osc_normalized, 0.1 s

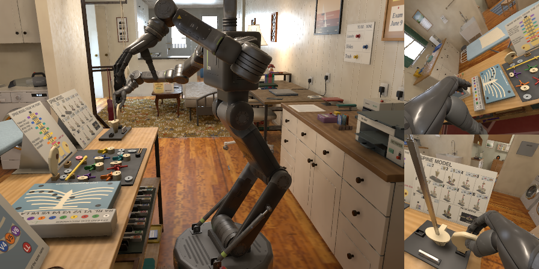R 426 -640 913, 17 41 -90, 95 -32 3, 4, tips 15 37 124, 24 56 125, 6 56 125, -10 43 56, -22 42 51. L 424 354 1185, 0 1 -100, -100 0 0, 96, tips 15 12 123, 21 -106 124, 4 -106 125, -13 -107 122, -28 -104 102. Base. Camera 557 1439 1297, -29 -92 -27, -95 31 -2

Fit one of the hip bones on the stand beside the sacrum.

[0.001, 0.000, -0.005, 0.000, 0.000, 0.000, 1.00, 0.000, 0.000, 0.000, 0.000, 0.000, 0.000, 0.000, 0.000, 0.000, 0.000, 0.000, 0.000, 0.000, 0.000, 0.000, 0.000, 0.000, 0.000, 0.000, 0.000, 0.000, -1.00, 0.000, 0.000, 0.000, 0.000, 0.000, 0.000, 0.000, 0.000, 0.000, 0.000, 0.000, 0.000, 0.000, 0.000, 0.000, 0.000, 0.000, 0.000]
